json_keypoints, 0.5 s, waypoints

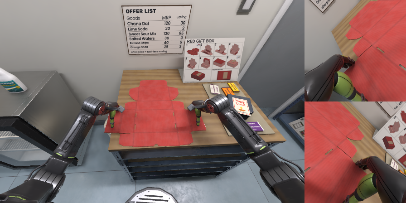R 528 -212 869, -7 -2 -100, 98 17 -7, 96, tips 15 -12 123, 21 106 124, 4 107 125, -13 107 122, -28 104 102. L 492 235 869, -7 1 -100, -100 4 7, 96, tips 15 12 123, 21 -105 124, 4 -107 125, -13 -107 122, -28 -104 102. Base. Head 3 47. Camera 102 5 1442, 67 4 -74, 6 -100 0
{"right": {"points": [536.6, -210.5, 988.7, 471.4, -222.3, 873.1, 585.3, -202.3, 864.9], "thumb": [15.0, -12.1, 123.0], "index": [21.1, 106.0, 124.1], "middle": [4.0, 106.7, 125.4], "ring": [-12.5, 106.7, 121.6], "little": [-28.2, 104.4, 102.2]}, "left": {"points": [500.7, 234.3, 988.6, 434.6, 237.5, 872.9, 550.3, 232.5, 864.9], "thumb": [15.0, 12.1, 123.0], "index": [21.0, -105.4, 124.0], "middle": [4.0, -107.0, 125.4], "ring": [-12.5, -106.9, 121.5], "little": [-28.1, -104.4, 102.2]}, "base": [0.0, 0.0, 0.000], "head": [0.057, 0.829]}

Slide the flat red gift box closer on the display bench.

{"right": {"points": [464.6, -218.6, 986.9, 399.0, -231.6, 871.7, 512.5, -209.4, 862.9], "thumb": [14.9, -11.9, 123.1], "index": [21.1, 105.6, 124.3], "middle": [3.9, 104.9, 125.9], "ring": [-12.6, 106.7, 121.6], "little": [-28.2, 104.3, 102.2]}, "left": {"points": [418.3, 225.3, 987.6, 351.3, 232.1, 872.6, 466.6, 222.1, 863.4], "thumb": [15.0, 12.0, 123.1], "index": [21.1, -105.6, 124.2], "middle": [4.0, -105.1, 125.4]}, "base": [-0.2, 0.0, 0.000]}
